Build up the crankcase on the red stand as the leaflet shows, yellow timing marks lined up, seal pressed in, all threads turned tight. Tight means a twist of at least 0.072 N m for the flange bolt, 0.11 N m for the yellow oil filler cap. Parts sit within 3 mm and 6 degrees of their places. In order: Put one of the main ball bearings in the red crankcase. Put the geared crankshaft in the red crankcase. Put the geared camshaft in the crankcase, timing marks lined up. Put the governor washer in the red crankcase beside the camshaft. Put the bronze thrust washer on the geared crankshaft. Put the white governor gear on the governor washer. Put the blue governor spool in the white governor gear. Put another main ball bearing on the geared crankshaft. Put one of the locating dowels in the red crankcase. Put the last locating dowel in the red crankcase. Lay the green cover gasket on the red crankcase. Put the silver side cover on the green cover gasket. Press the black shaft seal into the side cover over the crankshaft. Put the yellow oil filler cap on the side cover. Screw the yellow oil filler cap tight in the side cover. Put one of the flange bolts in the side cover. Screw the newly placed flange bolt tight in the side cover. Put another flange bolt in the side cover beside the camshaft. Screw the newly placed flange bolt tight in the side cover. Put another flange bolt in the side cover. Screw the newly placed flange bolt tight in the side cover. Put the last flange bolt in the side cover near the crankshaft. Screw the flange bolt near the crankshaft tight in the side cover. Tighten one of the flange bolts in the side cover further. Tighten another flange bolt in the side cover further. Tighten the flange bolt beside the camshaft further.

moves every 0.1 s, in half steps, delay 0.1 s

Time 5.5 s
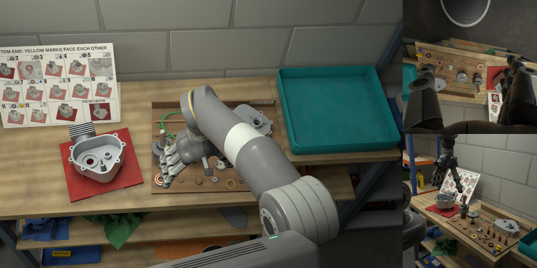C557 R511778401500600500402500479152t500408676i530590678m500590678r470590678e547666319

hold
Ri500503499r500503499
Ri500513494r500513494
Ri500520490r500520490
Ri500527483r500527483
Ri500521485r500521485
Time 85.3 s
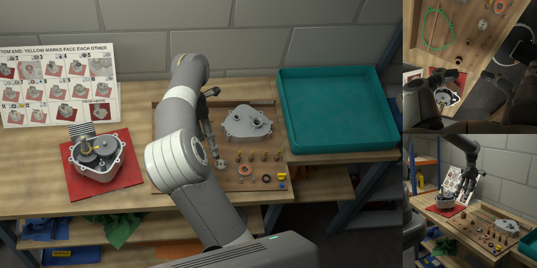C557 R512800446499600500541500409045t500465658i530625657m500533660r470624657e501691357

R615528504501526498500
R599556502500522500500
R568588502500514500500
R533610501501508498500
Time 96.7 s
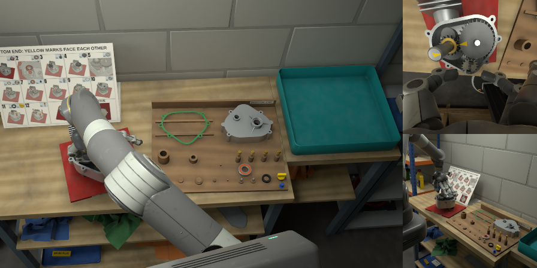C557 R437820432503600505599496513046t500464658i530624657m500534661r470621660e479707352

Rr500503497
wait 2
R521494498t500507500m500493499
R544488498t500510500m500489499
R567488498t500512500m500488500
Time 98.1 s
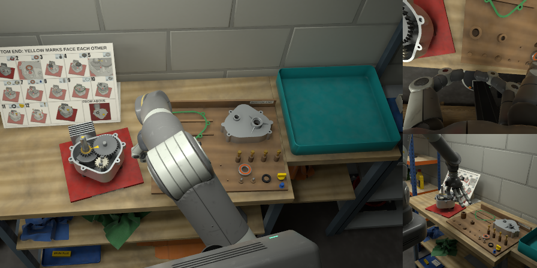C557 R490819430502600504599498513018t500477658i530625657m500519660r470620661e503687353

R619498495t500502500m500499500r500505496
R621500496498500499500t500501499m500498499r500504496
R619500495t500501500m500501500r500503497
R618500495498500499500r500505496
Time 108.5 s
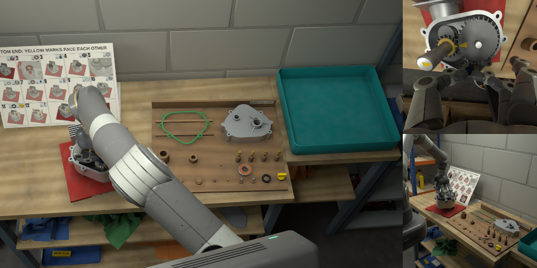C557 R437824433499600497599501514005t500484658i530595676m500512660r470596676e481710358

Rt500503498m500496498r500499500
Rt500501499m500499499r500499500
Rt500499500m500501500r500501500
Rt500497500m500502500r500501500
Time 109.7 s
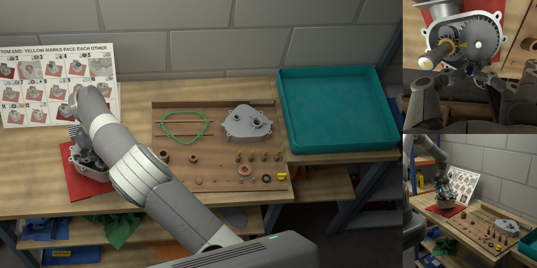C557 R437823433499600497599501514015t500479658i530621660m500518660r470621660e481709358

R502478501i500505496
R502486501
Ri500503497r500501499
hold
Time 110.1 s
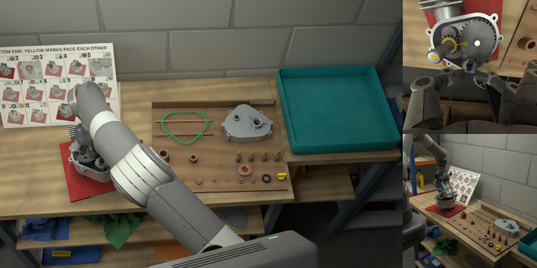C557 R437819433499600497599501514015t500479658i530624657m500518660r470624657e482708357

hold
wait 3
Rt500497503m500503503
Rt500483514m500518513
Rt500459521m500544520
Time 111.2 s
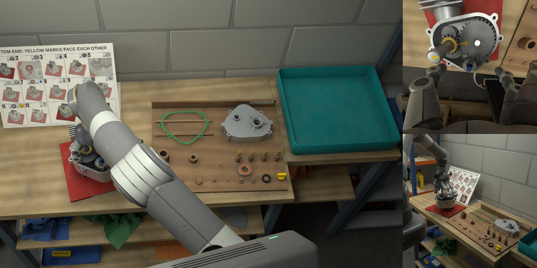C557 R437819433500600497599501514142t500418679i530625657m500583680r470624657e482708357

hold
hold
R510480501500494500500t500507500m500492500
R525464501500484500500t500512500m500488500
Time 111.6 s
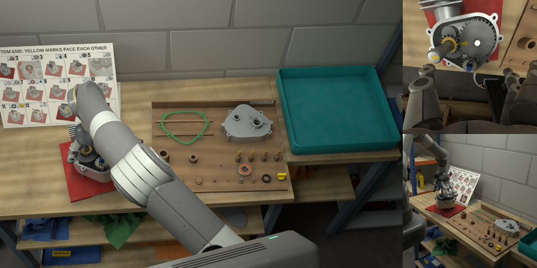C557 R437819433500600497599501515152t500408677i530625657m500590678r470624657e483707357

R551464503500468500500t500510499m500489500e529464493
R571476505500456500500t500508498m500490499
R581488507500450500500t500507499m500489500
R583494506500448500500t500507500m500489500
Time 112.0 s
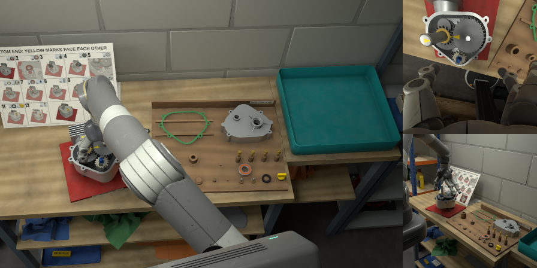C557 R449812434500600497591501541129t500422676i530625657m500573678r470624657e491698357

R582498504500448500500t500507500m500488500
R583500506500448500500t500507500m500489500
R583500506500448500500t500508500m500489500
R583500506500448500500t500508500m500488500
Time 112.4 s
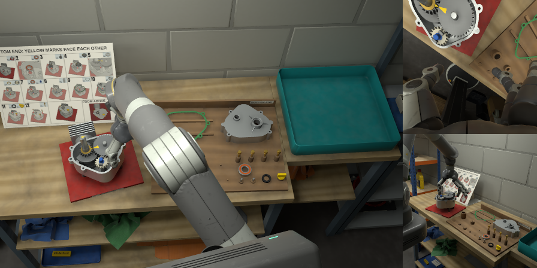C557 R468812435500600498567501574106t500430676i530625657m500559678r470624657e502691359

R583498506500448500500t500509500m500488500
R583498506501448498500t500509500m500488500
R581500506501448498500t500509500m500488500
R583500506500448500500t500510500m500495500
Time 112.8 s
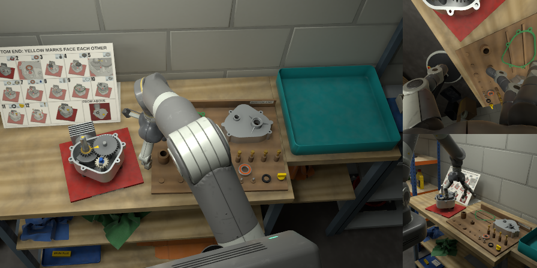C557 R486812436501600499532501595082t500439676i530625657m500545678r470624657e513686361

R583500506500448500500t500510500m500495500
R584500504500448500500t500509500
R581500506500450500500t500511500
R581500506500450500500t500511500
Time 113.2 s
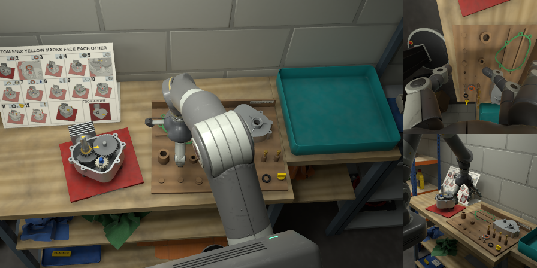C557 R505812438501600500491500600066t500450676i530625657m500539678r470624657e524682362

R583500506500448500500t500502499i500498502m500494499r500499501
R583500506500448500500t500503500i500500501m500499500r500501500
R581500506500448500500t500503499m500498499
R583500506500448500500t500504500m500502500
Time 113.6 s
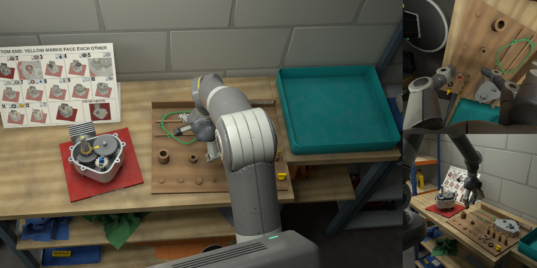C557 R523812439500600500453500588056t500456676i530625657m500536678r470625657e535680363

R583500506500448500500m500502500
R583502506498448499500i500501499
R581510506498448499500
R578522505500450500500i500502498
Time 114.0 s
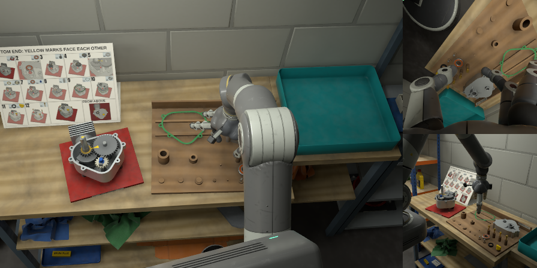C557 R541812441500600500421500562054t500460676i530623658m500537678r470625657e544680365

R565544503500458500500
R551562503500468500500
R530576504500482500500
R514582502500492500500
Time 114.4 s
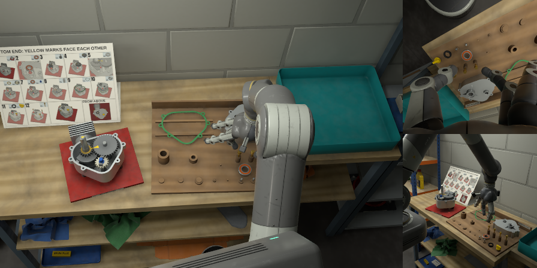C557 R555824442500600500407500536054t500460676i530623659m500537678r470625657e551686373

R504580499
R500576500e495536542
R500560500
R500542500
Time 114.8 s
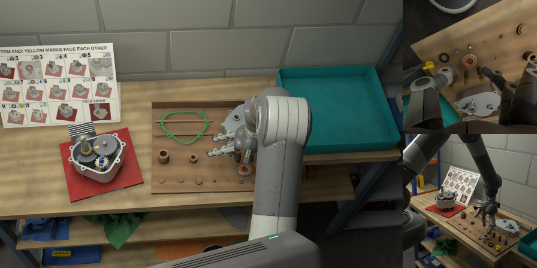C557 R556841442500600499406500534054t500460676i530623659m500537678r470625657e551694383

R501520498
R500506500
hold
hold
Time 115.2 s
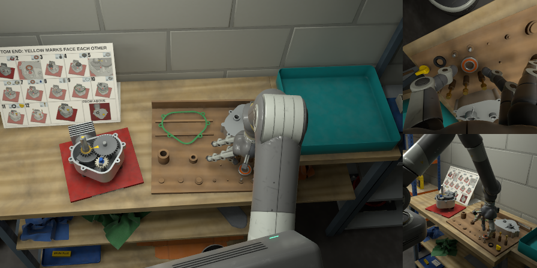C557 R556845442500600499406500535054t500460676i530623659m500537678r470625657e552696384

hold
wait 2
R500516500
R500530500501500498500
R500534500
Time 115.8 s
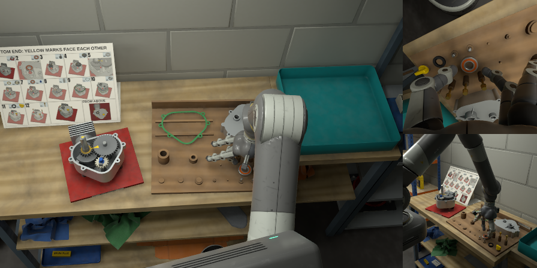C557 R556848442500600499406500535054t500460676i530623659m500537678r470625657e551698386

R500526500
R500514500
R500504500
hold
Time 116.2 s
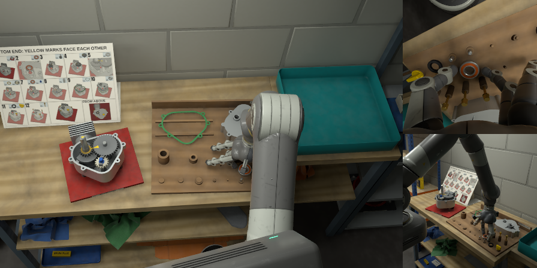C557 R556852442500600500406500535054t500460676i530623659m500537678r470625657e551700388

hold
Rt500509500i500502498m500492500
Rt500502500m500498500
Rt500507498i500499500m500489498r500497502
Rt500513497i500496503m500481495r500493506
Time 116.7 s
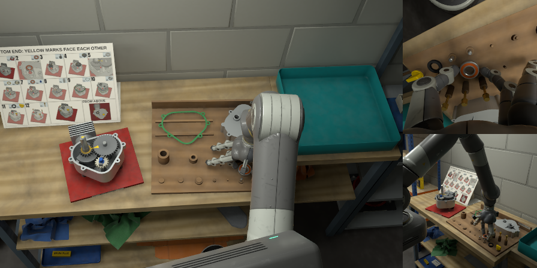C557 R556852442500600500406500535047t500463676i530622660m500533678r470625657e551700388

Rt500516496i500494505m500478494r500493506
Ri500494504m500481494r500492506
Rt500515496i500495503m500480494r500492506
Ri500496502r500492506
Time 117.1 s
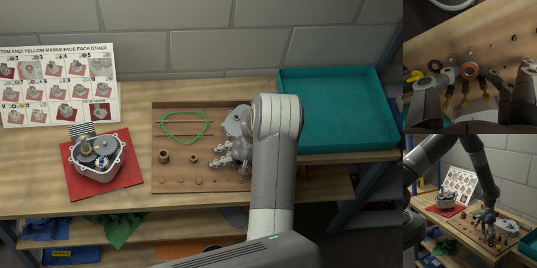C557 R556852442501600500406501535041t500466675i530611668m500530677r470615665e551700388

Rr500492505
Ri500503498r500492505
R500496500r500492505
R500492500r500492504
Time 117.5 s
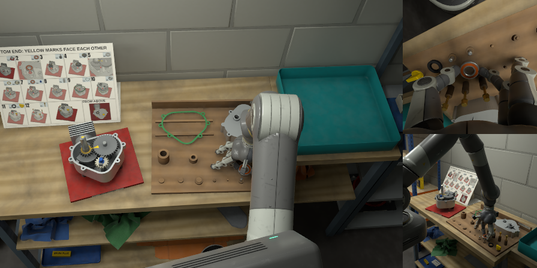C557 R556852442501600500406501535041t500466675i530604673m500530677r470606671e551700388

R502486501
R502484501
R500480500r500495502
R500476500
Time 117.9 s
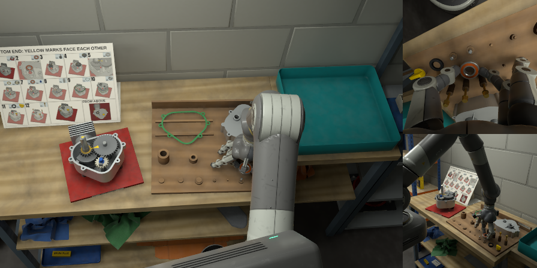C557 R556849442500600500406500535041t500466675i530605673m500530677r470598675e551698386

R500478500
hold
hold
hold
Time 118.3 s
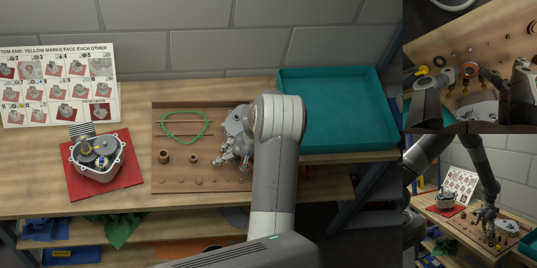C557 R556846442500600500406500534041t500466675i530605672m500530677r470595676e551696385

hold
R500478500
R500454500
R501430498
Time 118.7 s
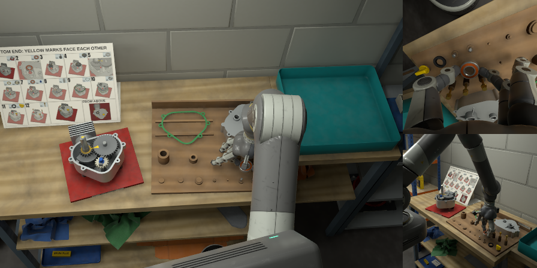C557 R556843442500600500406500534041t500466675i530605672m500530677r470595676e551693382

R501414498
R500398500
R496388499
R484386500
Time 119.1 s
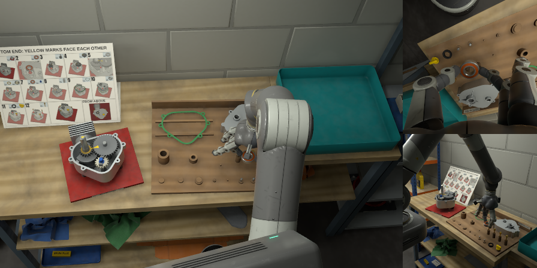C557 R556823442500600500406500534041t500466675i530605672m500530677r470595676e551683369

R463392500
R429418501
R402448502
R385476504
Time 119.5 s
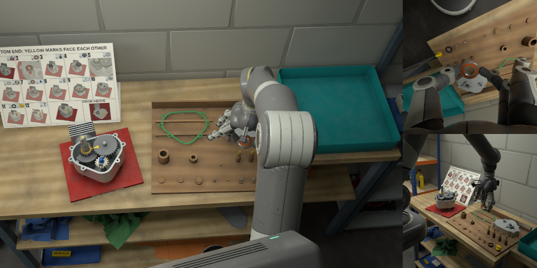C557 R544802442500600501406500535041t500466675i530605672m500530677r470595676e546677360

R381490503
R382496501
R382496501499502502500
R382496501
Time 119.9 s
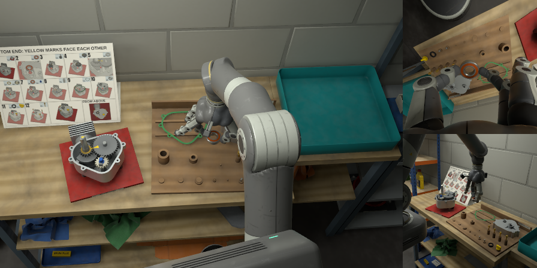C557 R518800442501600500406501535041t500466675i530605672m500530677r470595676e537679361

R381496503
R382496501
R382496501
R382496501e444524514
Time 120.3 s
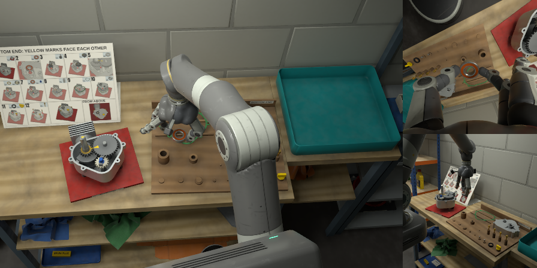C557 R492799442500600499407501536041t500466675i530605672m500530677r470595676e527683365

R381496503500502500500
R382496501
R382498501
R382496501
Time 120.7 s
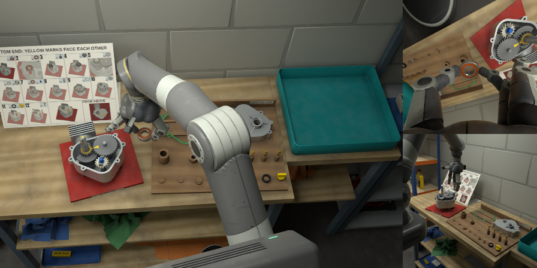C557 R465798442501600499407501537041t500466675i530605672m500530677r470595676e514691369

R384496501
R384498501
R390498501
R404502501501502502500
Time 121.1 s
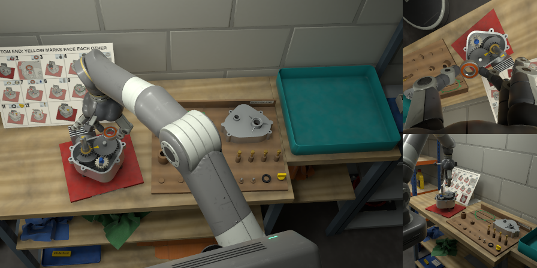C557 R439798442501600499407501537041t500466675i530605672m500530677r470595676e500703373

R423506502
R446514502
R466518501
R485512500
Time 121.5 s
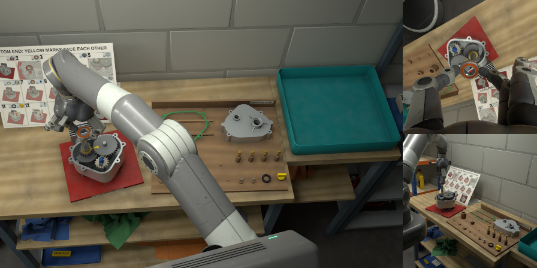C557 R424800443501600499407501538041t500466675i530605672m500530677r470595676e492713375

hold
hold
hold
hold
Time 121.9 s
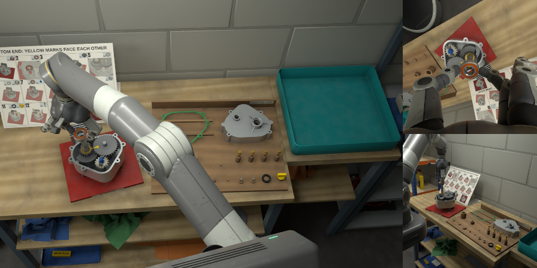C557 R423801443500600500407500537041t500466675i530605672m500530677r470595676e492713375

hold
hold
R501506502
R501512504
R501514502
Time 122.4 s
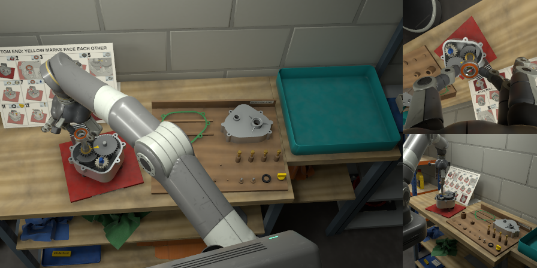C557 R423803443500600499407500537041t500466675i530605672m500530677r470595676e492714375

R502512501
R502518501
R500526500
R500536500
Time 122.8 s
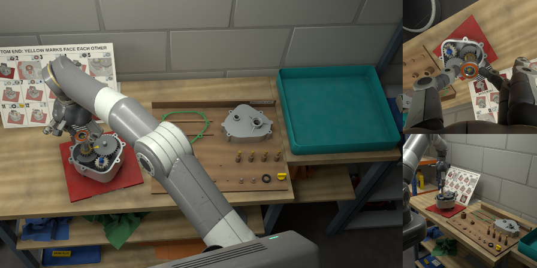C557 R423807443500600500407500537041t500466675i530605672m500530677r470595676e491715376

R501542498
R501542498
R500534500500500500500
R502524501
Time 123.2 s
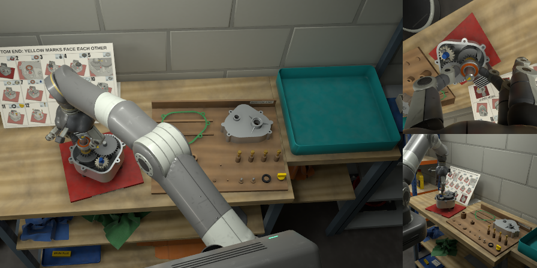C557 R423816443500600499407501537041t500466675i530605672m500530677r470595676e490718377

R502516501
R500512500
R500512500
R500514500
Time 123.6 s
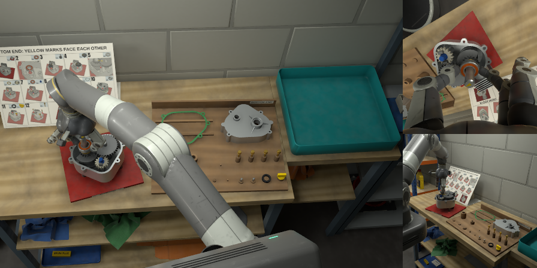C557 R423819443500600499407501537041t500466675i530605672m500530677r470595676e490720378

R502516501
R502510501
hold
hold
